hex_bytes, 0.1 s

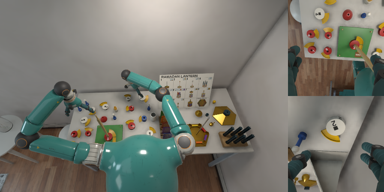R -39 987 745, 41 91 9, -20 0 98, 94, tips 0 -56 145, 12 55 146, -12 55 146. L -397 794 438, 0 100 0, 100 0 6, 126, tips 0 75 145, 12 -74 147, -12 -74 147. Base. Camera 1112, -1 82 57, 100 1 0

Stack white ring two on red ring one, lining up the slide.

8008008008008008003FF8008008008008008008008008008008008008008008000008008008008008008008008008008057FE7FF
